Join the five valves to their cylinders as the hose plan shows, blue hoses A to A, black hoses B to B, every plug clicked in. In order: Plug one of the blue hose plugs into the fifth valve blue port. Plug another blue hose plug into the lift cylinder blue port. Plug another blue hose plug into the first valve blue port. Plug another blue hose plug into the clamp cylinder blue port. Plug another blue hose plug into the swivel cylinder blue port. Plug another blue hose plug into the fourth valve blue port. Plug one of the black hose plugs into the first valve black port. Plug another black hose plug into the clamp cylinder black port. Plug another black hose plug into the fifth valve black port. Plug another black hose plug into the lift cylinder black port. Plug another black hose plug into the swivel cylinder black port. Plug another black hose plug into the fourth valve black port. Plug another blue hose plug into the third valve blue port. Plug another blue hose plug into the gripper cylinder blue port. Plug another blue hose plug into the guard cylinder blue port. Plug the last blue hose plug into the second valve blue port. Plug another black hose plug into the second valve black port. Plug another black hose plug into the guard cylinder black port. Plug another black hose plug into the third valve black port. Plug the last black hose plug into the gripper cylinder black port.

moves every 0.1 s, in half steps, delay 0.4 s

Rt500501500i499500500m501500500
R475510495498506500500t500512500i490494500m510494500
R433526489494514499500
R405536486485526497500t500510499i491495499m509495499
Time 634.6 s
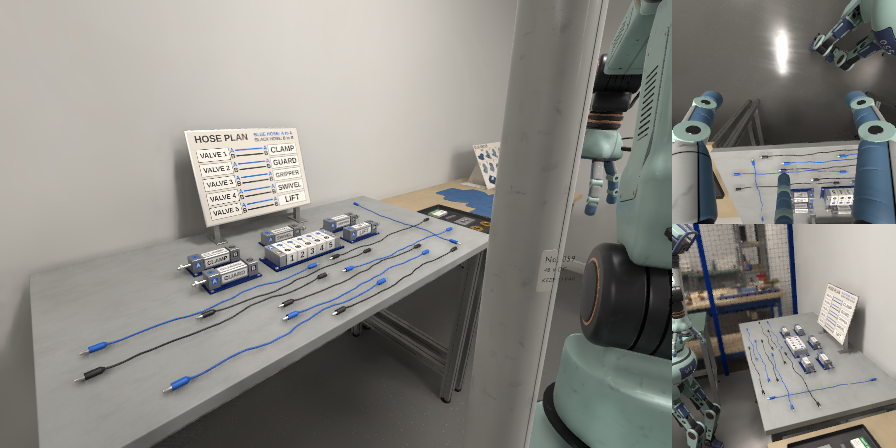C521 R637550422500600500401500486142t500418647i571541647m429541647e596461350

R399538485478542494500t500507499i491495499m509495499
R402540487476552491500t500506500i490495500m510495500
R402540487473554489500t500505500i490494500m510494500
R402540487473554487500t500506500i489494500m511494500
R402540487475552485500t500507500i490494500m510494500
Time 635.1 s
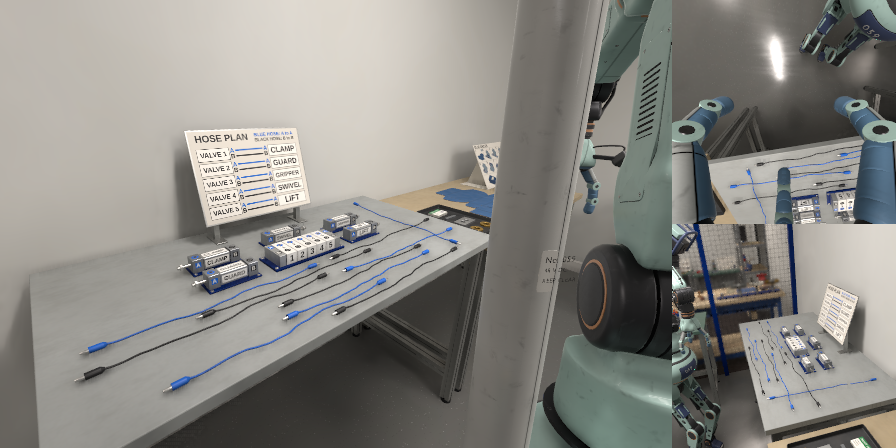C521 R622556420502600492400502501121t500431647i559534647m441534647e593461349

R401540485474552481500t500508500i490494500m510494500
R399540485475552478500t500509500i490494500m510494500
R400542487475550476500t500509500i490494500m510494500
R402544487475550474500t500509500i490494500m510494500
R406552488476548470500t500511500i490494500m510494500
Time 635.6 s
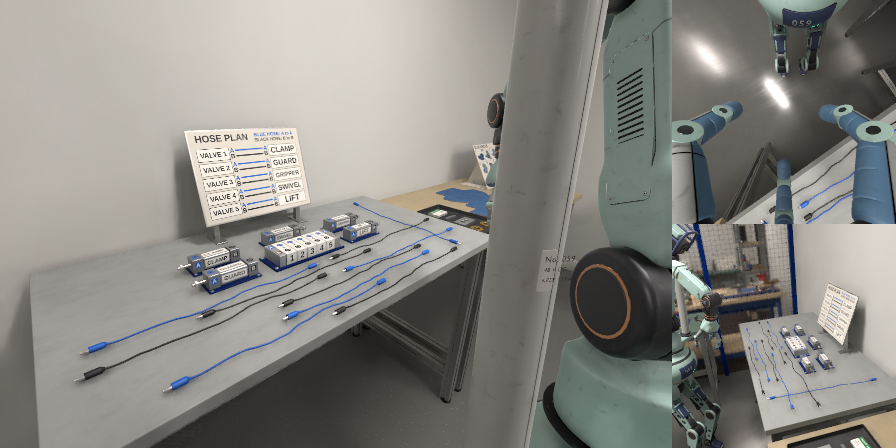C521 R595566415506594467414521546090t500441646i544525647m456525647e590464359

R414564489477546468500t500512500i489494500m511494500
R441552491483534477500t500512500i489494500m511494500
R475524497492516491500t500512500i489494500m511494500
Rt500512500i495497500m505497500
Rt500512500i495497500m505497500
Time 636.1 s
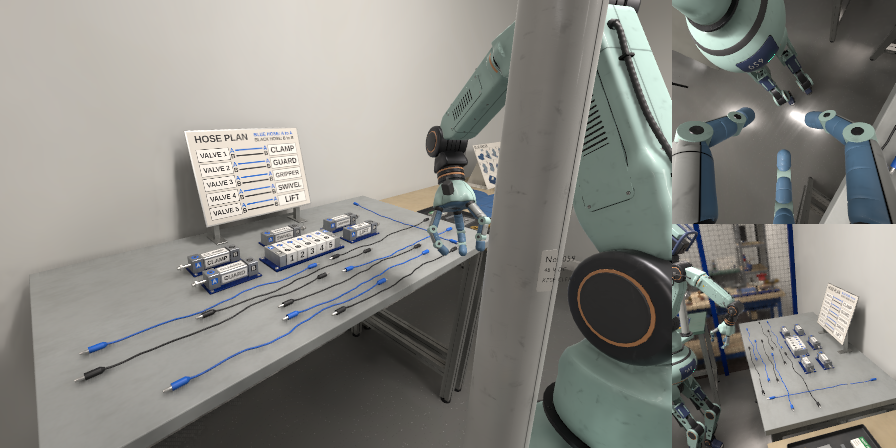C521 R569578410510582444452553570057t500457647i529517647m471517647e580473376

R500502500t500511500
Rt500505498i489494496m511494496
Rt500504500i499499500m501499500 B504497502
Rt500508497i490494495m510494495 B510493506
Rt500515493i484490489m516490489 B516489510
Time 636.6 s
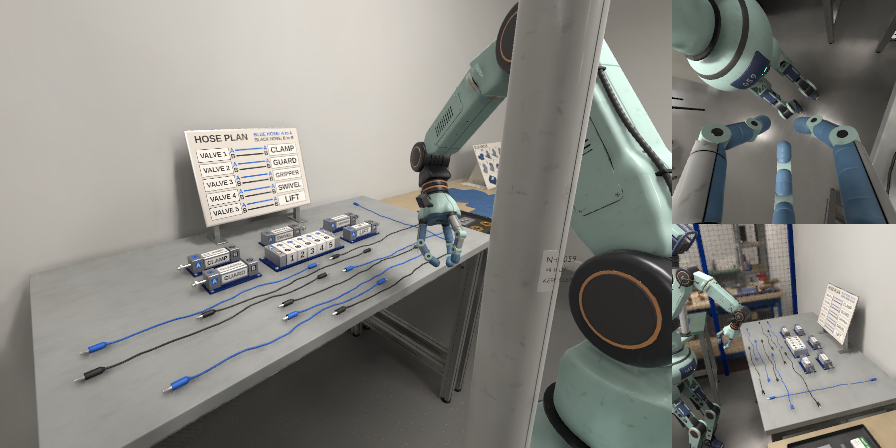C521 R564583409509578438464560571027t500476647i518510647m482510647e576479383

Rt500499501i504502501m496502501 B523484514
B529480517
Rt500493504i509507505m491507505 B534477520
B539474523
R500500502 B543471526
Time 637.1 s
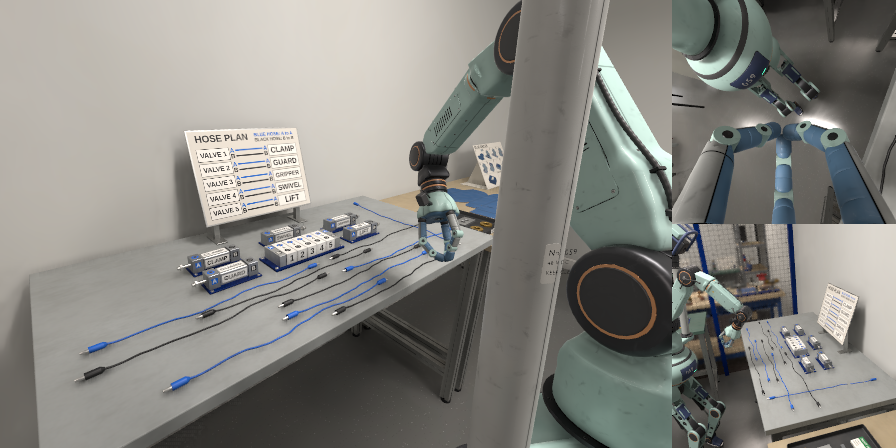C521 R565583414510578439462560571000t500489642i506502641m494502641e577479387

B547468529
B550466530
B552465531
B553464532
B553464532
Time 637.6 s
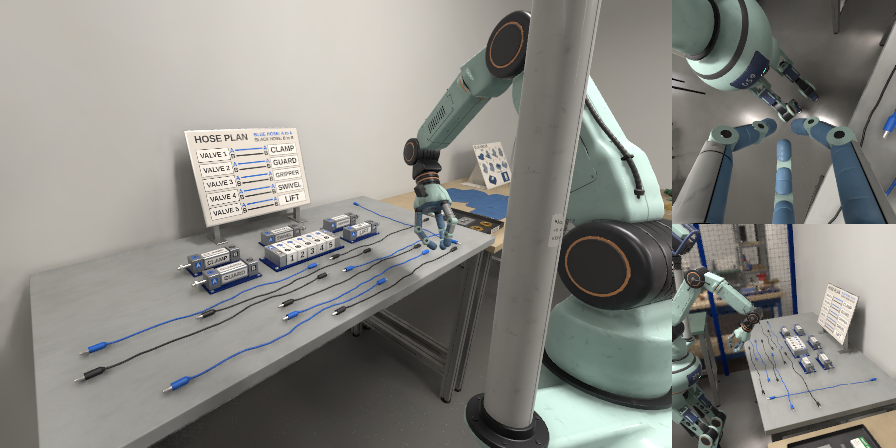C521 R568583434515578440456560567020t500482647i515509646m485509646e583479407

B553464532
B552465531
B551466530
B548468529
B544471527
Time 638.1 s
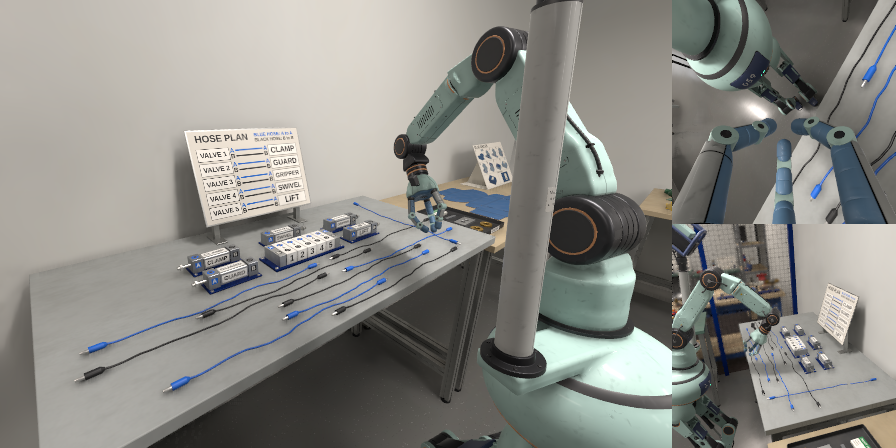C521 R570583463523578442449560561020t500482647i515509646m485509646e588479437

B539473524
B535476521
B529480517
B524484514
B518488511
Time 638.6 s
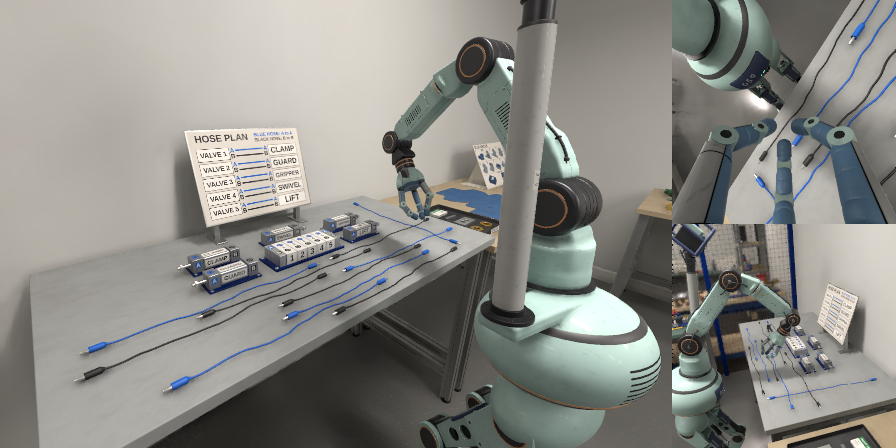C521 R569583489529578445442560555020t500482647i515509646m485509646e589479465

B511492507
hold
hold
B501499501
hold
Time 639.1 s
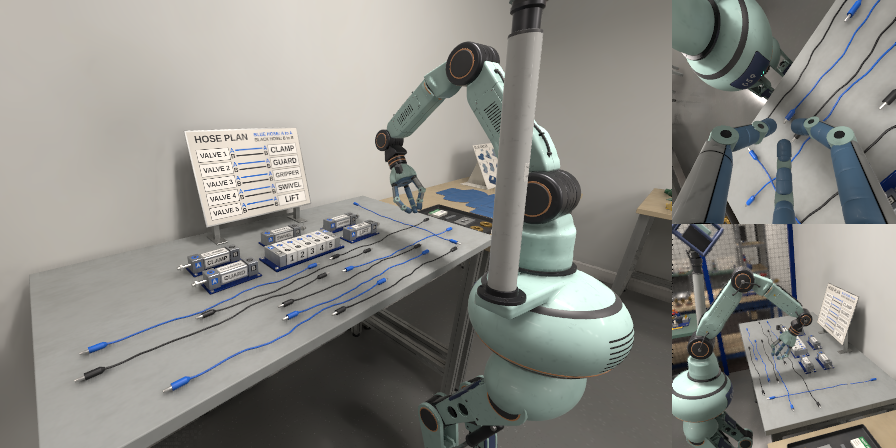C521 R567584502532578446439560552020t500482647i515509646m485509646e588479482

B503498502
B504497502
B505497503
B505497503
B505496503
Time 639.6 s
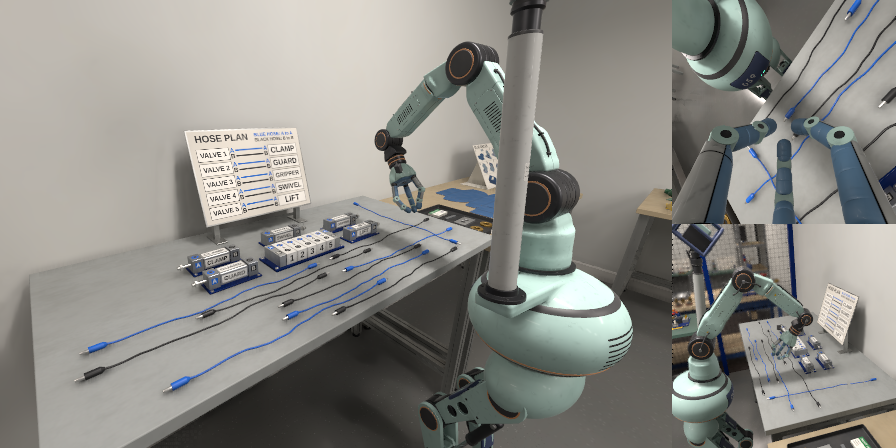C521 R567583503532578447439560552020t500482647i515509646m485509646e588479483

B506495503
B507495504
B507495504
B507495505
B508495505
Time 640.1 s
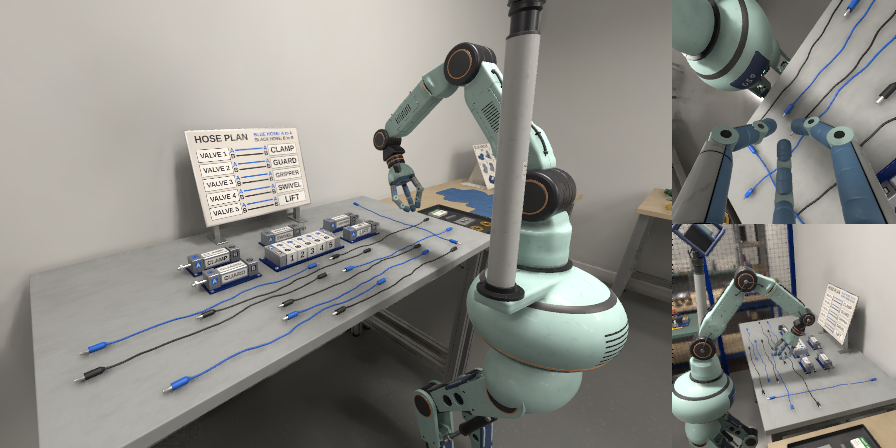C521 R566583505533578447438560551020t500482647i515509646m485509646e588479486

B508495505
B508494505
B508494505
B509494505
B509494505
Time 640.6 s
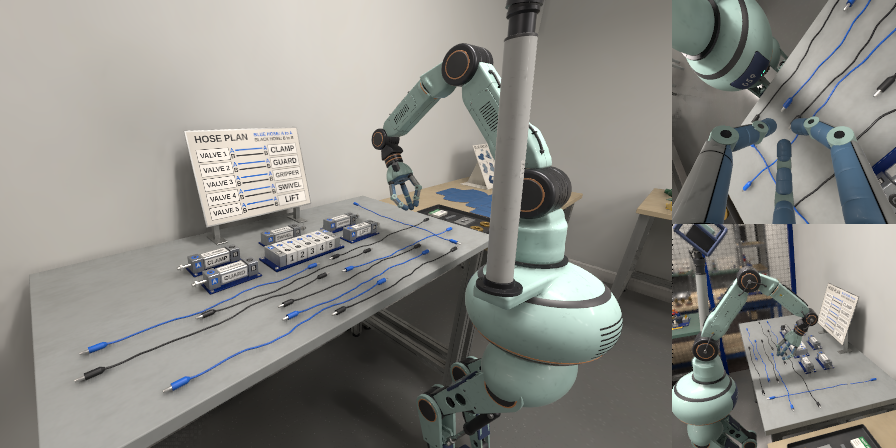C521 R565583509533578448438560550020t500482647i515509646m485509646e588479490

B509493506
B509493506
B509494505
B508495505
B508495505
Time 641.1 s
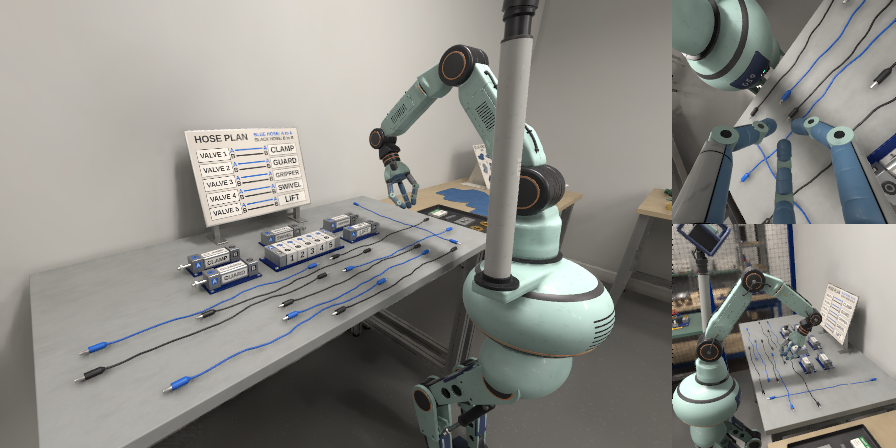C521 R564583514535578448437560549020t500482647i515509646m485509646e587479495

B508494505
B507494504
B507495504
B507496504
B506496504
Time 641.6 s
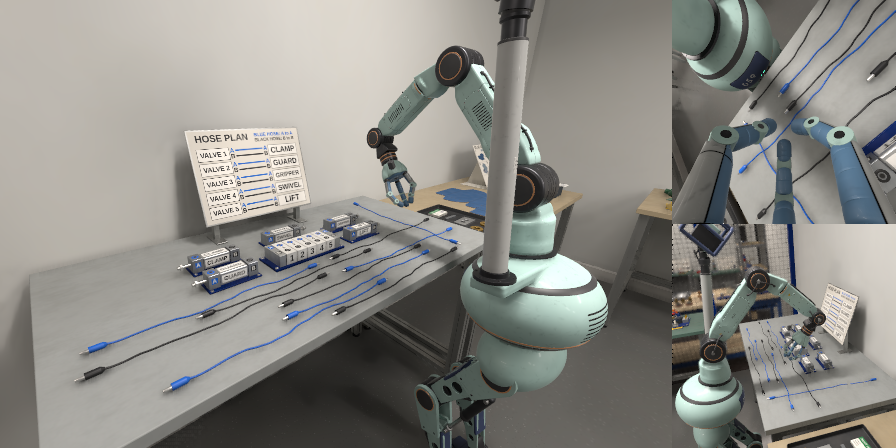C521 R563583518536578449436560547020t500482647i515509646m485509646e586479500

B505496503
B504496503
B504497502
B503498502
B503499502
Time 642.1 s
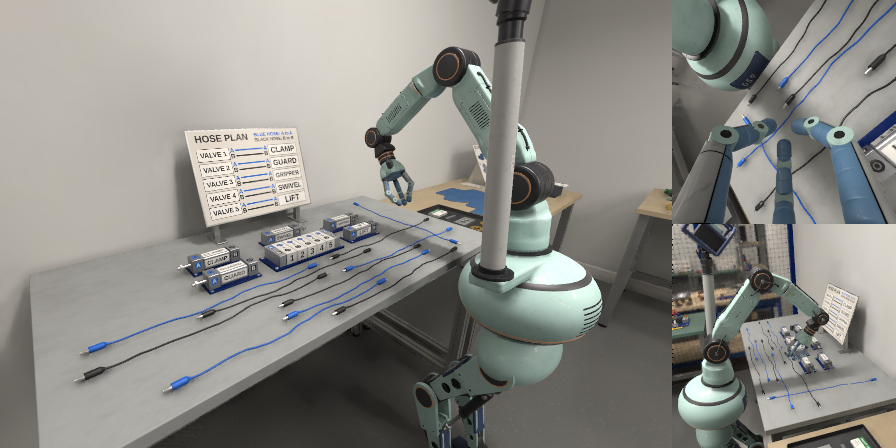C521 R562583522536578450435560546020t500482647i515509646m485509646e586479504

B502499501
hold
hold
hold
hold
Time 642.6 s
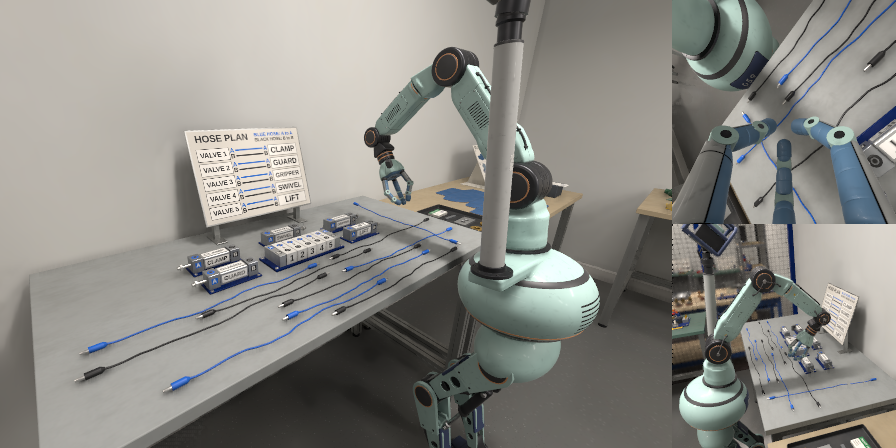C521 R562583524537578450435560546020t500482647i515509646m485509646e585479506

hold
hold
hold
hold
hold
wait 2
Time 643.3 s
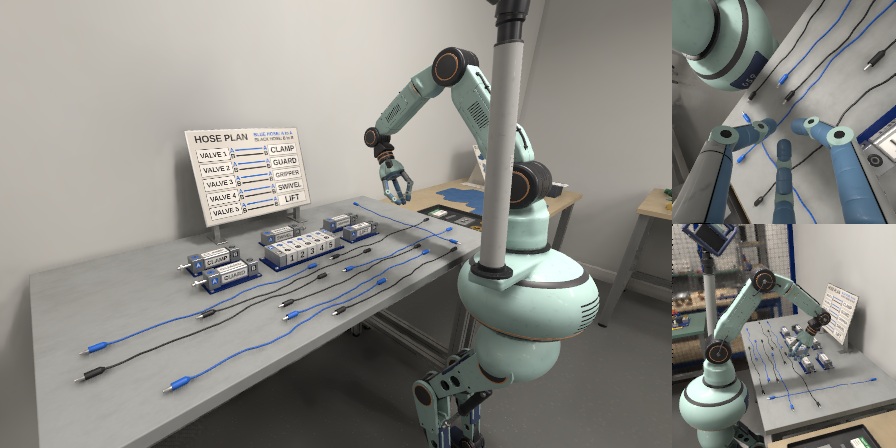C521 R562583524537578450435560546020t500482647i515509646m485509646e585479506

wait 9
R537510501499502496500
R572522504500504492500
R587526505500506490500
R587526505502506487500
R587526505501504485500
R584528504501504485500
R580536504502504487500
R575546506502504487500
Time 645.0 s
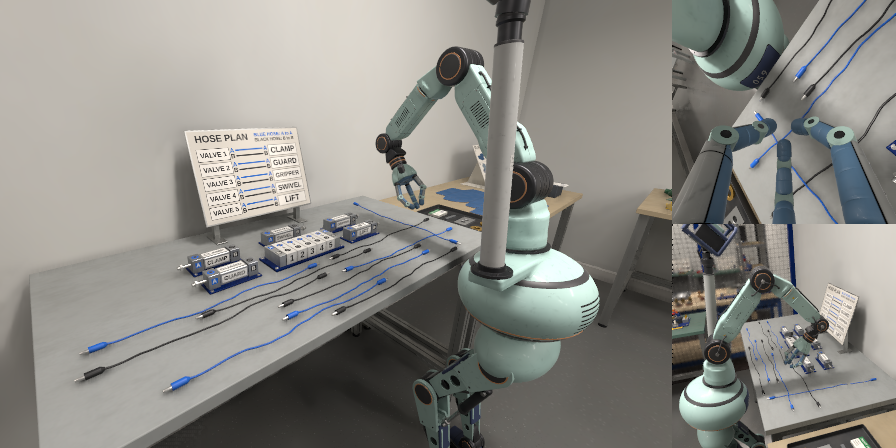C521 R577588524539576448440564548020t500482647i515509646m485509646e589479508

R554562504502504487500
R533572502500504488500
R515548501
R504516501
hold
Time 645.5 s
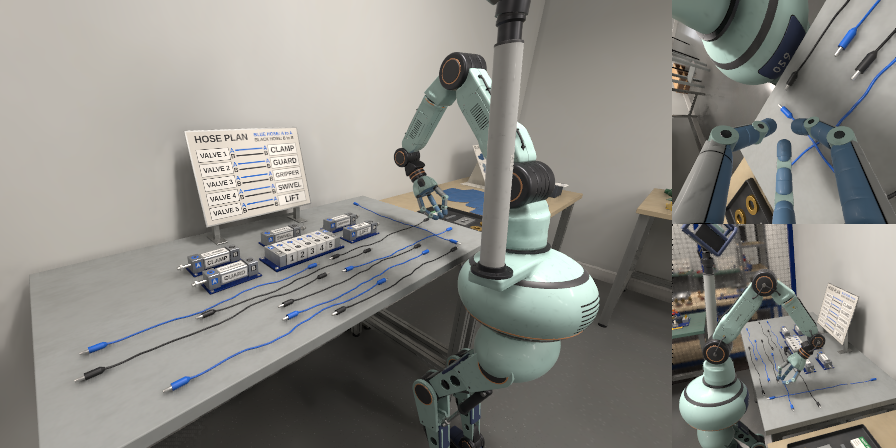C521 R599598525546571447450570551020t500482647i515509646m485509646e593481514

hold
hold
R515524481502498500500
R529548462
R526552466
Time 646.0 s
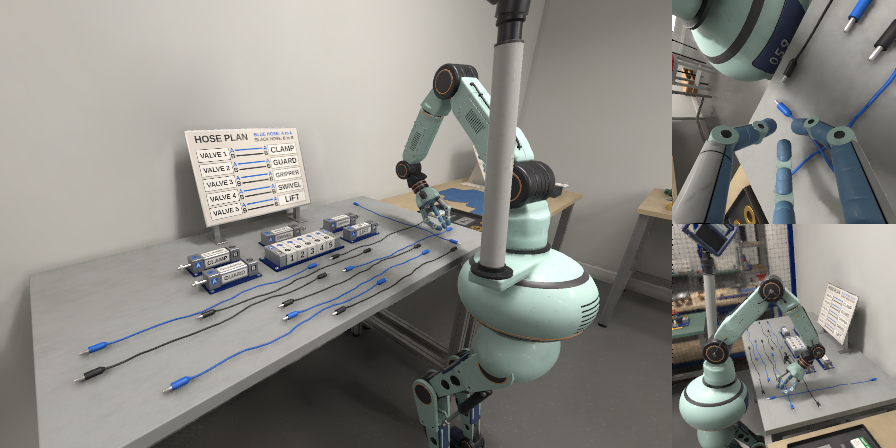C521 R602606525548569446454572551020t500482647i515509646m485509646e591488521

R515540483
R507524493
R504512497
Ri502505502m498505502
Ri502506503m497507503
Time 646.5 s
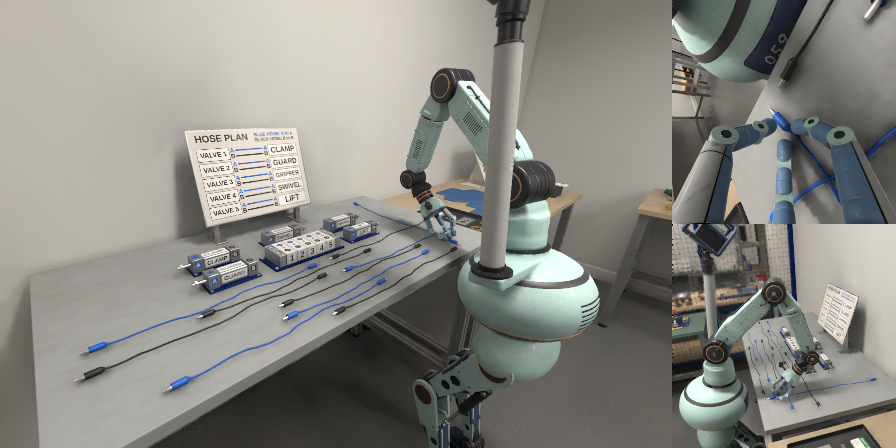C521 R606615520548569447453572551020t500482647i515509646m485509646e590490523

Ri503507503m497508503
Ri503508503m496509503
R502508498i503509503m496510504
Ri482494491m517494491
Ri482494489m518494489
Ri485494491m515494491
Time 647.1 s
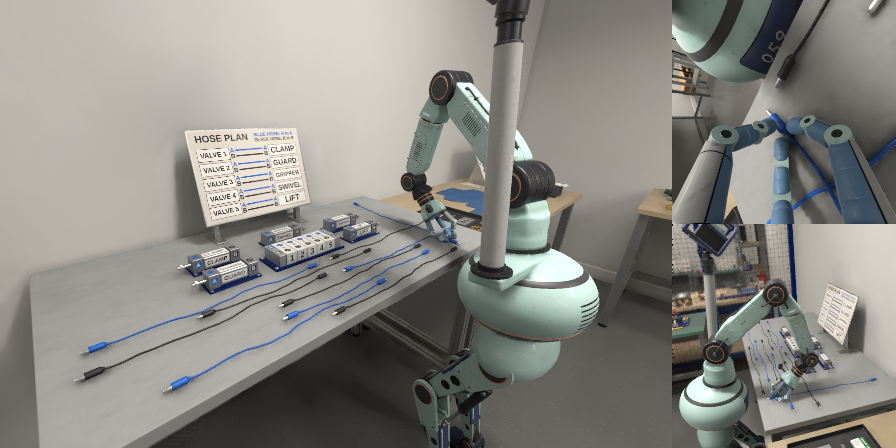C521 R607616519548570447453572552016t500482647i514504645m486504644e590492525

R500500500i491498495m509498495
Rt500502500
Rt500502499i491498495
Rm509498495
hold
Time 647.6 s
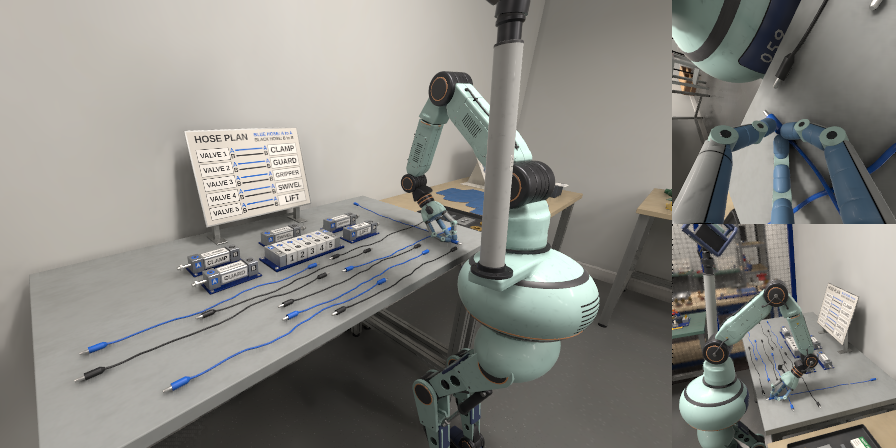C521 R607617519548570447453572552007t500481647i507500641m493501641e590492525

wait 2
R500454500499498506500
R500408500498496513500
R504390497498492521500i490497494m510498494
R502394498496488529500i488497493m512497493
R494398499494486534500i487496492m513496492
R483404497494484534500i486496491
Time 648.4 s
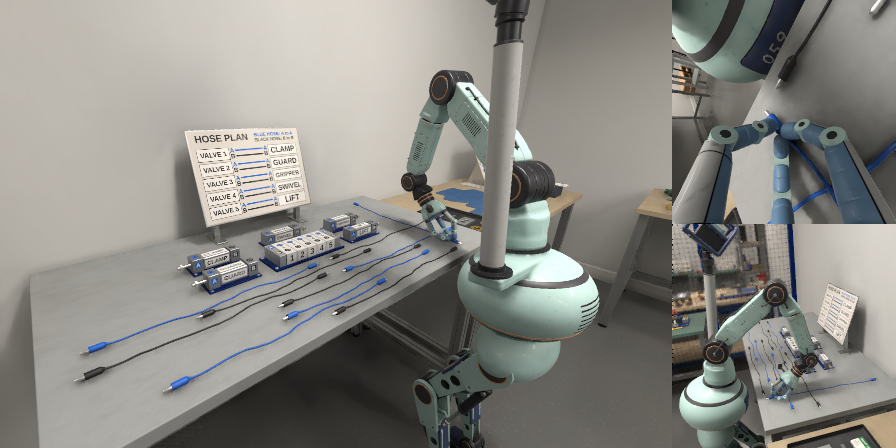C521 R607614519547570447452571551006t500482646i507501641m493501641e591489523

R462416493494484534500i486496491m514496492
R441434491497484535500m514496491
R420458489499482535500
R410480487499482535500
R404494489499484535500
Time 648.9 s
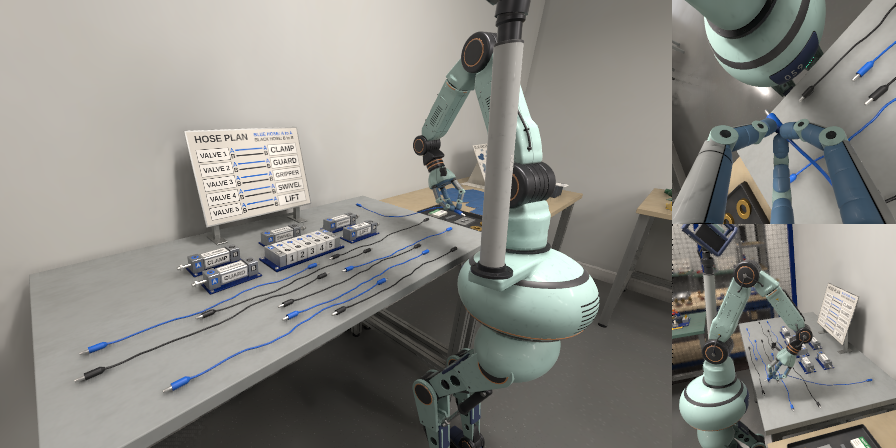C521 R605586519533580450429556543006t500482646i507500641m493500641e605468500

R406498488501484535500
R405500486503482536500
R404500487503482536500
R404500487505484536500
R406500488505484536500
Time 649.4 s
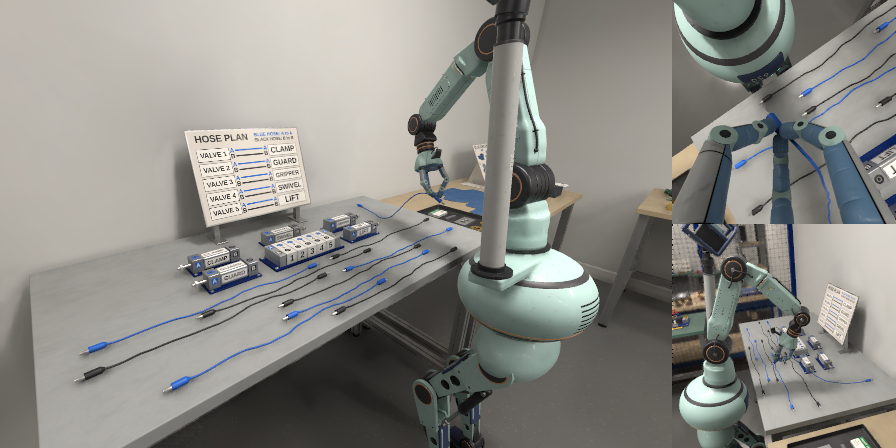C521 R583576516514587453409530530006t500481646i507499641m493499641e607464490

R405500486507482535500
R404502487509482535500
R404502487509484535500
R404500489509484535500
R404500489511482535500
